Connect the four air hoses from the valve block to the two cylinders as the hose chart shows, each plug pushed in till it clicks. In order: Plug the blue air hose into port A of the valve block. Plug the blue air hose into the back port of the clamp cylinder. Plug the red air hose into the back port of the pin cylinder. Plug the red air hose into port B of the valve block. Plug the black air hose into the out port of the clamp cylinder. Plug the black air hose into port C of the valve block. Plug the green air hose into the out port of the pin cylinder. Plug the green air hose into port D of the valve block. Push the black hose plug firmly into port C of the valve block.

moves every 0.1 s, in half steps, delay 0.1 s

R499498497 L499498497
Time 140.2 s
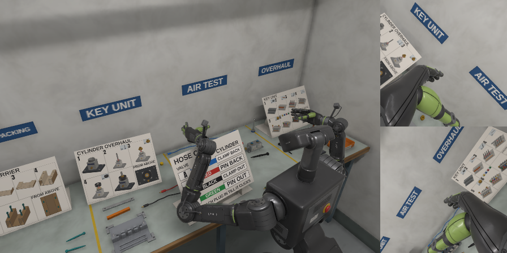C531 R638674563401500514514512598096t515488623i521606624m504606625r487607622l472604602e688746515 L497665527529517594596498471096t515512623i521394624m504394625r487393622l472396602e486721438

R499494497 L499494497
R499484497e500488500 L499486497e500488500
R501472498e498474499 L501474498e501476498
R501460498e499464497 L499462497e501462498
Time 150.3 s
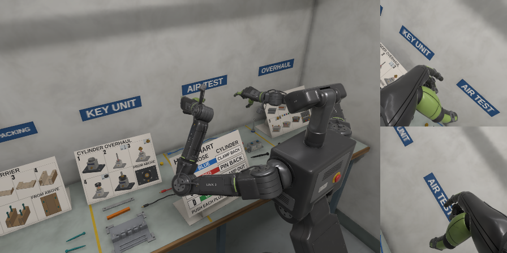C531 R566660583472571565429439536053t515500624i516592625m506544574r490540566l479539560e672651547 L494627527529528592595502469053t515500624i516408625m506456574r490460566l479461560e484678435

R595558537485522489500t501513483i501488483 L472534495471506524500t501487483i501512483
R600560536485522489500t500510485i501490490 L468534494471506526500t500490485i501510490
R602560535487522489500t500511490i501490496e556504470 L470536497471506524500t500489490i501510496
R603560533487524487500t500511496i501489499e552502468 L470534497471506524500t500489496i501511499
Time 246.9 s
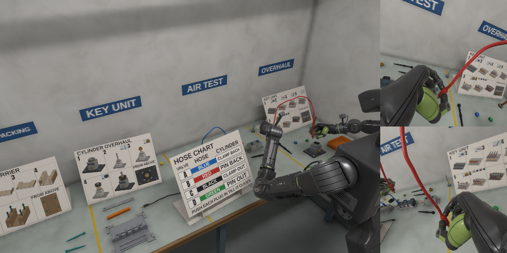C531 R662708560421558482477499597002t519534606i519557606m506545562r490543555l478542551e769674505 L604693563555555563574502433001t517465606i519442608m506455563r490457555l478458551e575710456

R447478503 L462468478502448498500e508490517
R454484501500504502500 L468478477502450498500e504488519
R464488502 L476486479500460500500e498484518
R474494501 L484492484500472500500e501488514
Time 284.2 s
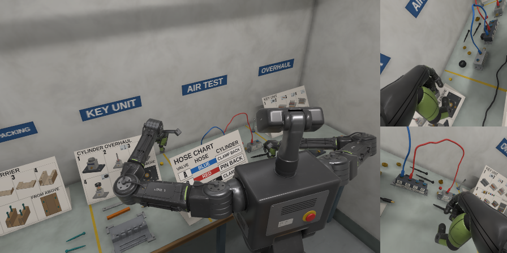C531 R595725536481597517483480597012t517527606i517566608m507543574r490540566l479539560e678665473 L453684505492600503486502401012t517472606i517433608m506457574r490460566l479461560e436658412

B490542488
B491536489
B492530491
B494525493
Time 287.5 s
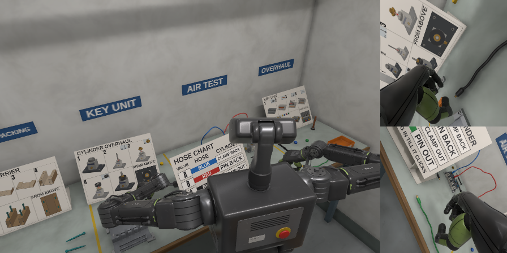C531 R616719500514597522418499557012t517527606i517566608m507543574r490540566l479539560e674653419 L424747480459589478547500412012t517472606i517433608m506457574r490460566l479461560e418681405

L508544503500496502500
L506544504
L502538498
L494526494500500500500
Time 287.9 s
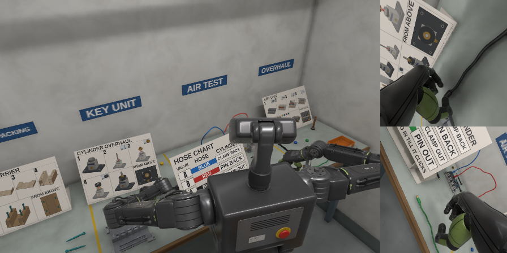C531 R616719500514597522418499557012t517527606i517566608m507543574r490540566l479539560e673653419 L425757481459588477549500413012t517472606i517433608m506457574r490460566l479461560e421687408

L489518491
L489514493
L492508495
hold
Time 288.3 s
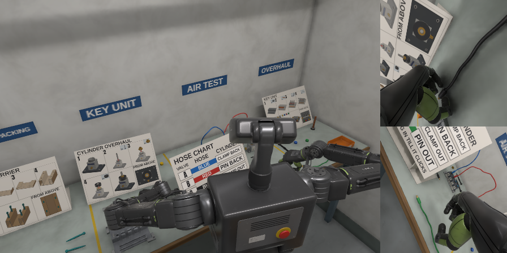C531 R616719499514597522418499557012t517527606i517566608m507543574r490540566l479539560e674653419 L424760480459588477549500413012t517472606i517434607m506457574r490460566l479461560e421688407

R498498498
hold
Lt500495500i500504501
hold
L498506496
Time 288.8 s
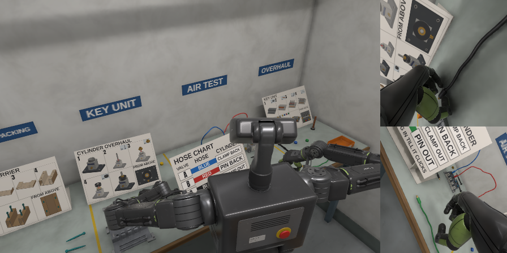C531 R616719500514597522418499557012t517527606i517566608m507543574r490540566l479539560e674653419 L424760480458588478549501413007t517469606i518437607m506457574r490460566l479461560e421688407

L498508494i500504501
Li500504501
Lt500499500
Lt500498500i500504501
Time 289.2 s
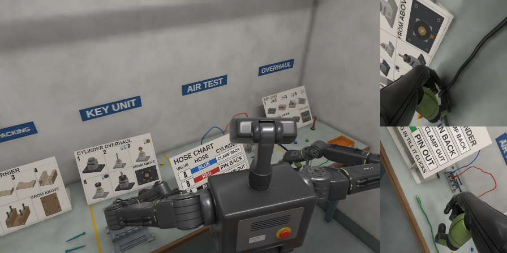C531 R616719500514597522418499557012t517527606i517566608m507543574r490540566l479539560e673653419 L423760481458588478549501413003t517467606i518440607m506457574r490460566l479461560e421688407

Lt500497501i500504501
Lt501498499i500503499
Lt502489494i502510494m500500497r500500497l500499498
Lt503482488i504517489l501500497
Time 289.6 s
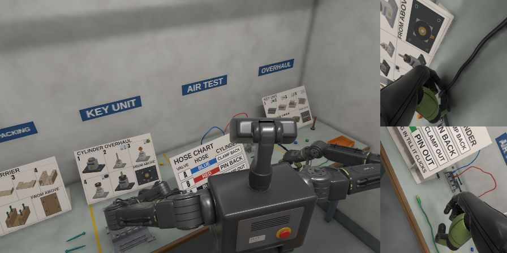C531 R616719500514597522418499557012t517527606i517566608m507543574r490540566l479539560e673653419 L423760480458588478549501413001t517465605i518441607m506457574r490460566l479461559e421688407

Lt503480488i504518488m500500497
Lt503479488i504519488m500500497r500500497l501499497
Lm500500497l501500497
Li504520488m500500497r500500497
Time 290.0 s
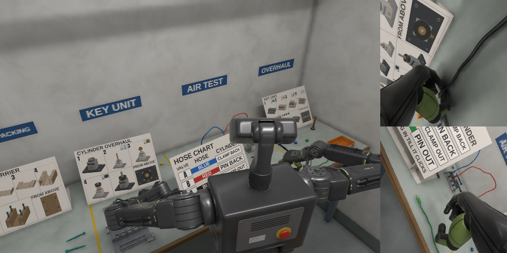C531 R616719499514597522418499557012t517527606i517566608m507543574r490540566l479539560e673653419 L423760480458588478549501413001t518464606i519441607m507456570r490460562l479460555e421688407

Lt503480487m500500497r500500497l500500498
hold
Lm500500497r500499497l500499498
L502506494
L499494492494500504500m500500497r500499498l500499498
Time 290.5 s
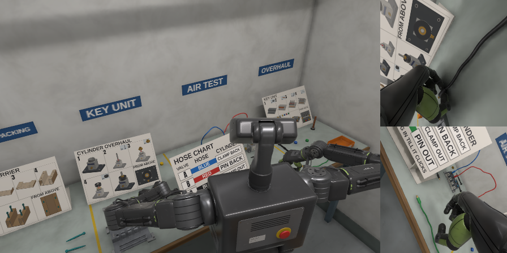C531 R616719499514597522418499557012t517527606i517566608m507543574r490540566l479539560e673653419 L423760480458588478549501413000t518464606i519441607m507456566r490460558l479460553e421688407

L495478490491502511500e497486508
L487458487489502517500t502481488i504518488m500499498r500499499l500499499
L478446478489502519500t502485491i503515491m500499498r500499498l500499499
L472452470489502519500t501490494i502511494
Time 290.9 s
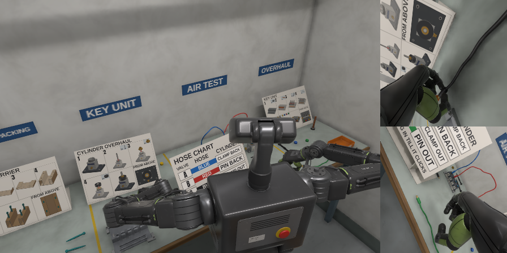C531 R616719500514597522418499557012t517527606i517566608m507543574r490540566l479539560e674653419 L421754478451583473548500412001t518464606i518442608m507456563r490459557l478459551e421685408

L468460468491502517500t500491495i502509495m500499499r500499499l500499499
L474472474493502511500r500498499
L481482481494502506500
L489492489496500504500r499499500
